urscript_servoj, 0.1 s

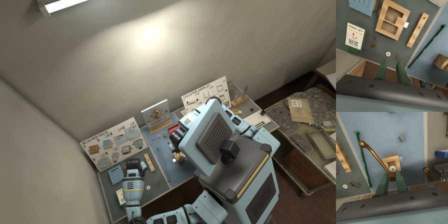R joints 138 2 -107 94 -72 73 -75, 432 62 152, 1 0 -100, -30 -95 -1, 21. L joints 124 64 -86 106 94 -98 34, 484 359 192, 1 1 -100, -14 -99 -1, 24. Torso joints 386. Base. Camera 33 381 1394, 46 -34 -82, -70 -70 -11
servoj([2.4125, 0.0287, -1.8715, 1.6478, -1.2490, 1.2697, -1.3154]) # right
rq_move(207) # right
servoj([2.1616, 1.1228, -1.4982, 1.8548, 1.6415, -1.7133, 0.5979]) # left
rq_move(200) # left
set_torso([0.386])
set_base([0.000, 0.000, 0.0000])

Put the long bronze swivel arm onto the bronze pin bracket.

servoj([2.4118, 0.0253, -1.8720, 1.6592, -1.2528, 1.2640, -1.3014]) # right
rq_move(255) # right
set_base([0.000, 0.000, 0.0001])
